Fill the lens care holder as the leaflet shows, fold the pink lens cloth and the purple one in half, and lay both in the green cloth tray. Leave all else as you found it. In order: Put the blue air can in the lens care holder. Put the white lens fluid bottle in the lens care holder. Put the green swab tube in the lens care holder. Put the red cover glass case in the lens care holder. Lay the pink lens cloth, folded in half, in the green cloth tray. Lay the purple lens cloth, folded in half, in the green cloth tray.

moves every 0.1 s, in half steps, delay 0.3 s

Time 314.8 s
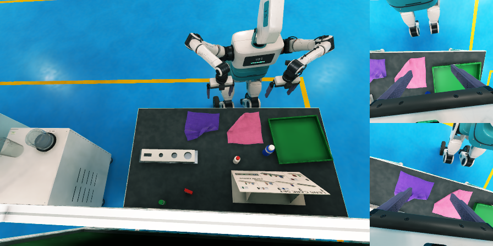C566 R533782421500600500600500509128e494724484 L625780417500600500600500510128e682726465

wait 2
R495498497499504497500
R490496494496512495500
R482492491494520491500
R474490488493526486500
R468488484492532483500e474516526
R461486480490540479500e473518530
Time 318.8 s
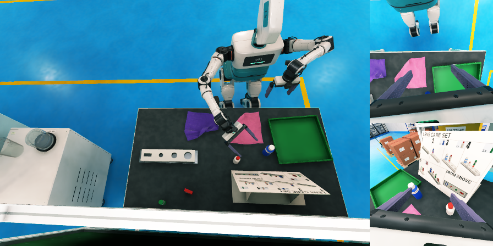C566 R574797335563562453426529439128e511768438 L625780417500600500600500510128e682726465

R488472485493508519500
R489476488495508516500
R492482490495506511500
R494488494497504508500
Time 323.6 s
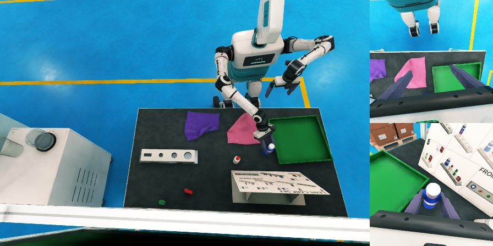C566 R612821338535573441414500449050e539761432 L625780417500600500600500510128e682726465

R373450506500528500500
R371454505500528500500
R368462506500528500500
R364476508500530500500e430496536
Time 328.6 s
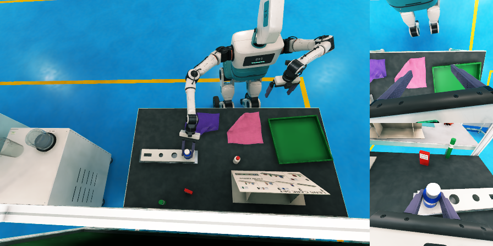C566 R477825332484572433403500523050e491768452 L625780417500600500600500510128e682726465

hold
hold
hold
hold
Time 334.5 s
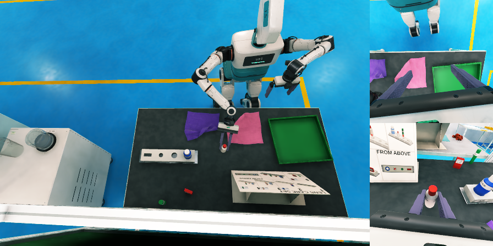C566 R536822343482562423403500523037e499759447 L625780417500600500600500510128e682726465

R387494558
R381492545
R378492524
R374490505
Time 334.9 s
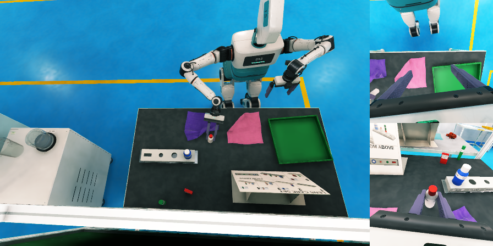C566 R514821360482562423403500523037e478765468 L625780417500600500600500510128e682725465

R374490488
R375490480
R376490475
R379490474
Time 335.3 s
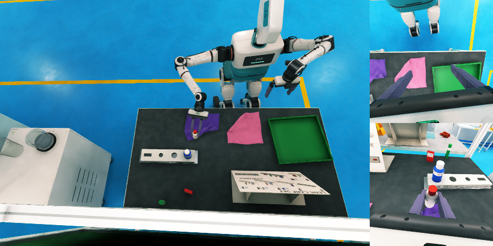C566 R488819366482562423403500523037e469774486 L625780417500600500600500510128e682726465

R390490475
R407492478e510484478
R436494485
R462494492
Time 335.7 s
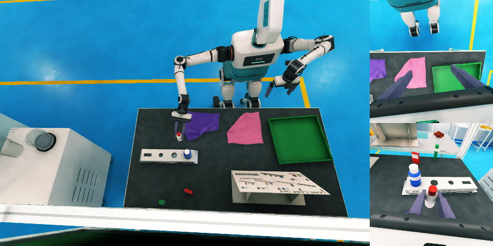C566 R458817360482562424403501523037e469775486 L625780417500600500600500510128e682725465

R483498496
hold
hold
R500500500
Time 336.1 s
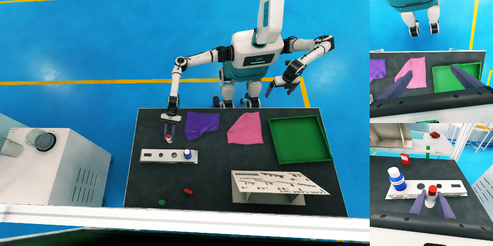C566 R445816358482562423403501523037e470773483 L625780417500600500600500510128e682726465

hold
hold
hold
R503500492
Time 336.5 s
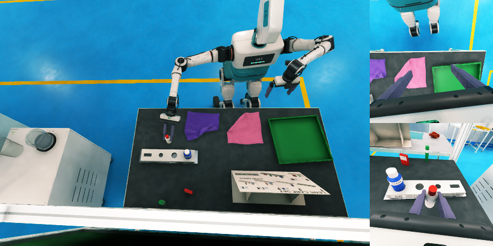C566 R445815357482562424403500523037e470773483 L625780417500600500600500510128e682726465

R507502481
R515504462
R521504449
R525504438
R523506434
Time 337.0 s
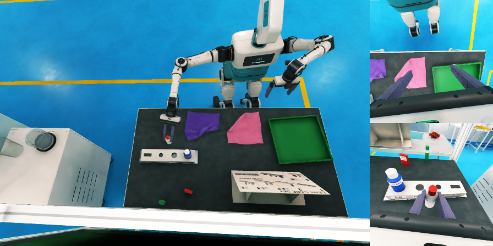C566 R445816355482562424403500523037e471772481 L625780417500600500600500510128e682726465

R522506436
R521504442
R517502459
R509502475
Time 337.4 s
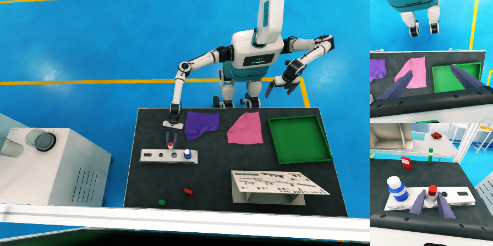C566 R450817343482562424403500523037e478770467 L625780417500600500600500510128e682726465

R502506489
R501514498
R500518500
R500522500
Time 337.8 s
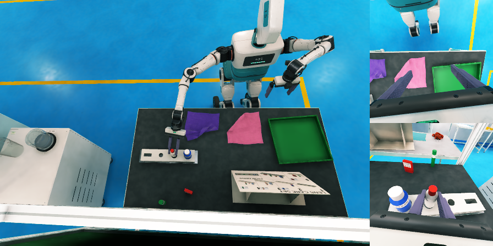C566 R454818333482562424403500523037e485771457 L625780417500600500600500510128e682726465

R500530500498500499500
R500536500
R499532502
R500522500
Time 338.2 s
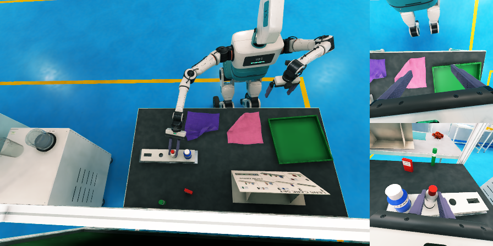C566 R454823333482562423403500523037e485774456 L625780417500600500600500510128e682726465

R500512500
hold
hold
R502504501
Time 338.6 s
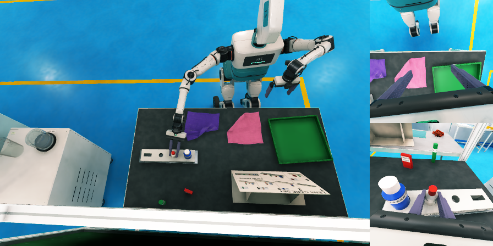C566 R454829333482561423403501523037e486776456 L625780417500600500600500510128e682726465

R502506501
hold
hold
R500506500502500501519 L499502483493500503460
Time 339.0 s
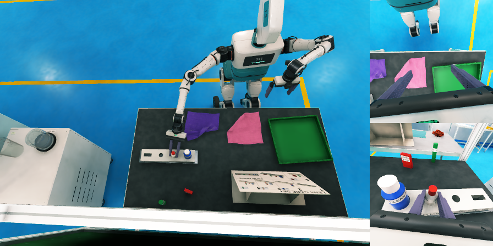C566 R454829333482561423403501523037e485776456 L625780417500600500600500510128e682726465

L501502461486498507460
L501504427475498513460
R500498500 L502506397464496520500e532514499
R500484500 L507504371453496525460e544520502
R500466500e499480502 L512500358447494528460e552526500
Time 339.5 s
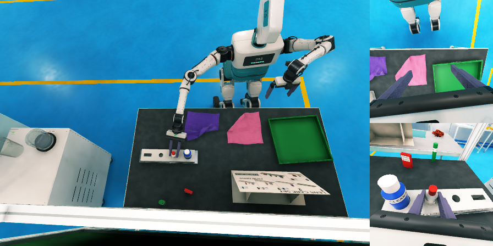C566 R454830333482561423403500523049e486776456 L625780413497600495599503510128e683726465

R500436500e500466504 L524488354442494527468e557530503
R500410500 L538472358438494527500e560530510
R499398502 L554454368434492525500e561530516
R500400500 L566444378434490522500e557528518
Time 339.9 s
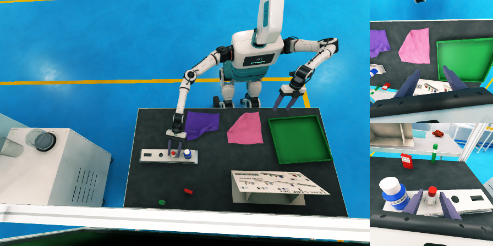C566 R454826333482561423403500523056e486774456 L626781387482591464597523509066e691731464

R500426500 L581434395433490516500e556524524
R500456500 L594430413431490511500e551518528
R500480500 L591434444439494506500e554534523
L582442469448496500500e563572512
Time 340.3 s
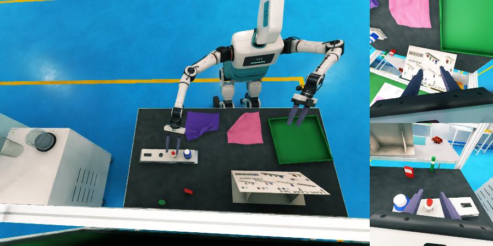C566 R454803333482561423403500523056e487764457 L640770355471556422590543497056e707738468

L587444480450494496500e568608505
L596440490445494489500e565628510
L604438508441494481500
L602444530441494469500
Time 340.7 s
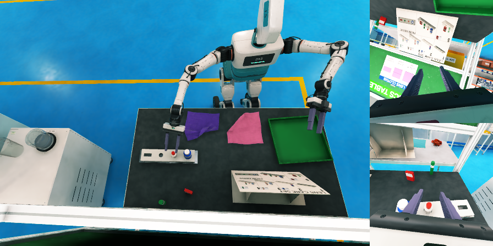C566 R454800333482562423403500523056e487763457 L656759345473521406589543484056e716746471

L589454550442496461500
L569472559451498454500
L553492558460500451500
L537510561469502445500
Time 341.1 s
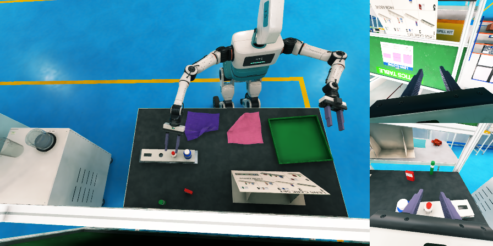C566 R454800333482562423403500523056e487764457 L677746346476485404594520473056e728771476

L526534564476502437500
L514550564483504434500
L510564559488504433500e513526554
L513576554497506431500
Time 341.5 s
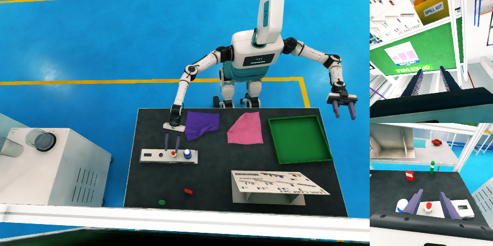C566 R454800333482562423403500523056e487764457 L690745361464468413591470473056e735793490

L518590550504506431500
L525598547510504433500
L529606544514504433500
L536606544519502434500
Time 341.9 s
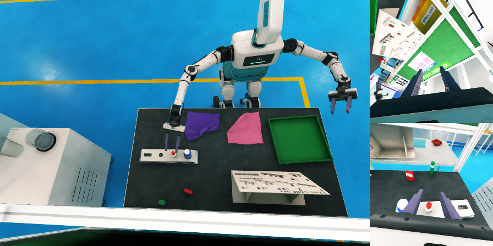C566 R454800333482562423403500523056e487764457 L692758372449482416568431474056e738795500

L547600545522500433500
L565592547523496434500
L579586551527494436500
L590578553530492438500
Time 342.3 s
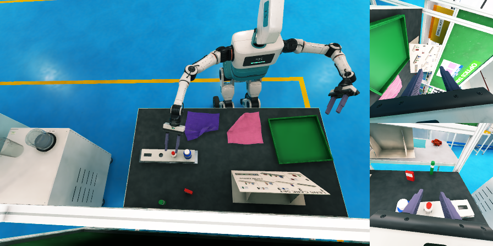C566 R454800333482561423403500523056e487764457 L699781383447518417525410464056e741786511

L599572554530490438500
L601562553530490438500
L603546554530488438500
L606520556528484437500
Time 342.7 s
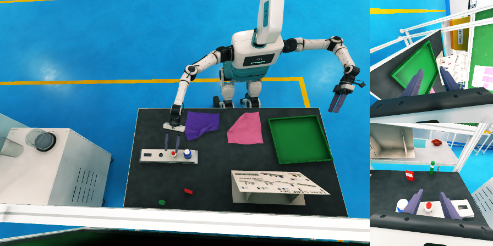C566 R454800333482561423403500523056e487764457 L715800393468555423483416448056e742780519

L608496557527482436500
L610474558525480438500
L609460560524478440500
L604454557523478441500
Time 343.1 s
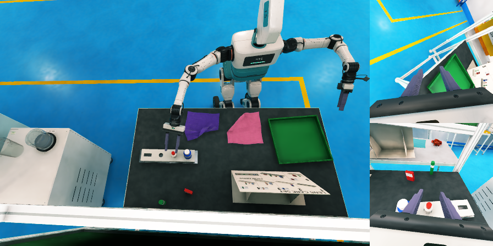C566 R454800333482561423403500523056e487764457 L738810406507577436456445429056e742778521

L593454552521480445500
L572464539516484456500
L546476525511490472500
L523488512505496484500
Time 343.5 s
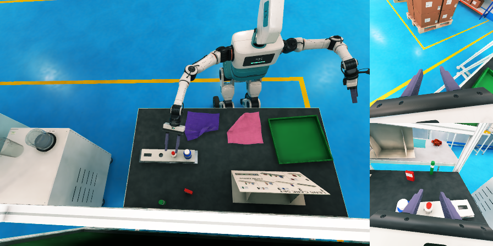C566 R454800333482561423403500523056e487764457 L762802419551573455451481415056e742779518

hold
L502500501
hold
hold
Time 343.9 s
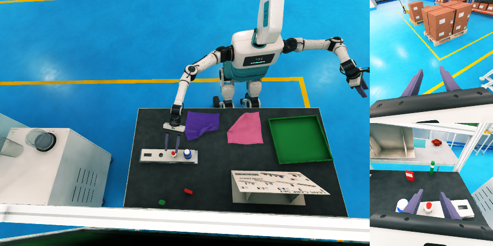C566 R454800333482562423403500523056e487764457 L774796425570562466456500410056e742780517

B495500495
B484500483
B470501468
R493496507 L496496502 B457502454
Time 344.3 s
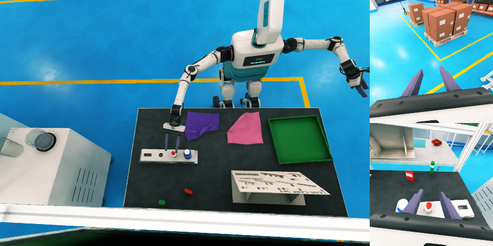C566 R454800333482562423403500523056e487764457 L774796425571562466456500410056e742780518

L496498500 B448503444
B442503438
R501498503 B441503437
L500498500 B443503439
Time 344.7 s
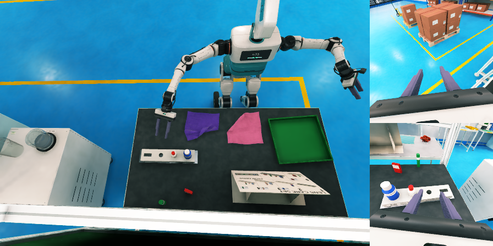C566 R432800365473562426406500534056e481764479 L761796421566562458447500416056e740780517

R501500498 L501500498 B448503444
B457502453
L503502499 B469501466
R502502494 B483501482
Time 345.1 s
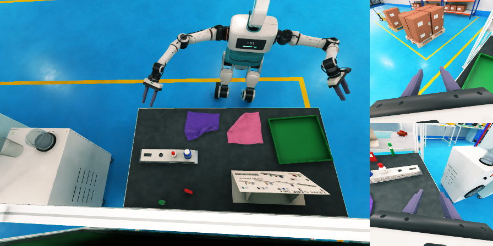C566 R405800427460561432414500551056e474764529 L738796419557562446432500427056e735780516

L501504498 B497501493
R503502492 L503504499 B508500493
R500504496 B517499485
B524499475
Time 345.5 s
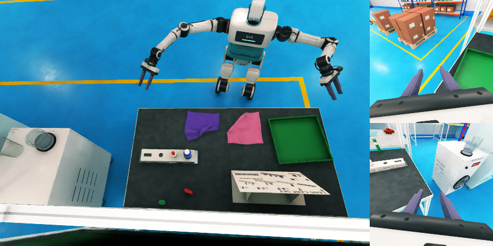C566 R397799456454561435419501558056e475764557 L728796419552562441425500433056e733780516

R496502502 L497500498 B531499466
L498500496 B538499458
R499502502 L498500496 B545498451
B551497445
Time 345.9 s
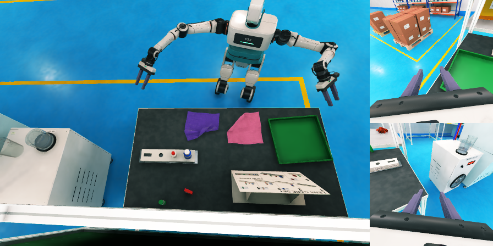C566 R388800460450561439422500563056e472764556 L717796405549562438422500438056e729780505

R497502501 B556497439
L497500501 B561496434
R499502502 B565496430
B567496428
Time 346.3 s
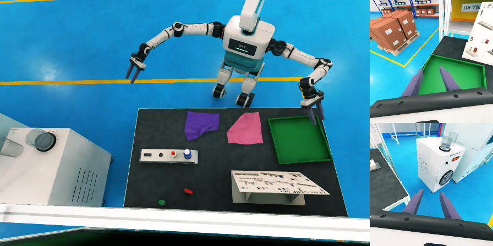C566 R365799476442561447433500574056e464764559 L681796371539562432413500451056e710780470

B568495426
L500498500 B569495425
B569495425
B568495426
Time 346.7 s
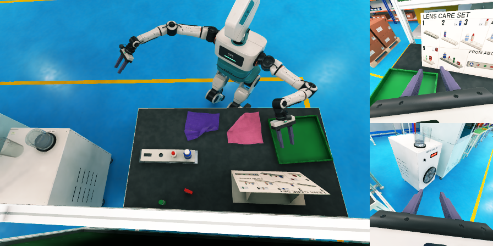C566 R338800505432561461450500587056e453764564 L624796333523562425404500470056e674780425

B566495429
B562496433
B558497437
B553497443
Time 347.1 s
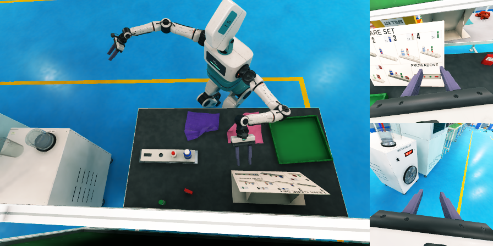C566 R317800540424561477471500596056e442764572 L556796308506562422400500493056e626780385

B547498449
R501500498 L502500501 B540498456
R501498498 B534499463
L503498499 B526500472
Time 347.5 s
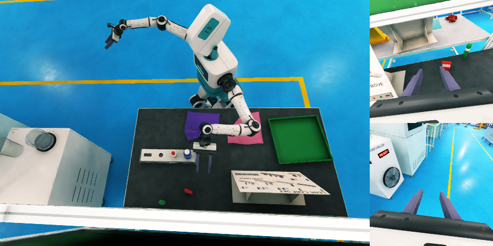C566 R304800575422562493491500600056e433764582 L491796299490562422401500513056e569780358

R499500497 L503500499 B518500481
B510500489
R499498497 L504498500500500500500
hold
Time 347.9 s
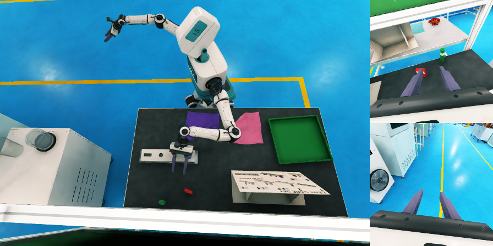C566 R302800590421562500500500600056e430764585 L464796299483562423402500522056e549780352

hold
hold
hold
R500500500 L495502490
